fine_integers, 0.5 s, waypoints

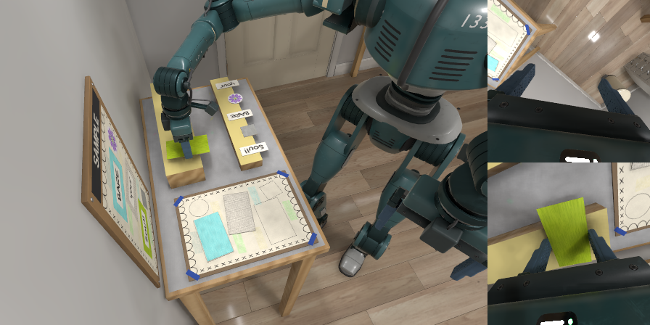R 457 -385 90, 0 0 -100, 59 81 0, 65. L 440 180 267, 0 0 -100, 0 100 0, 110. Base. Camera 752 110 728, -44 -42 -80, -67 74 -2
45667,-38454,8998,-9769,-29857,-36,6483,44039,17954,26746,25,-31415,-5,11000,0,0,0

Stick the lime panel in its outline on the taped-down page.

44899,-25276,10543,-18125,-25619,-175,5569,44034,17977,26758,26,-31419,2,11000,-27,1,0
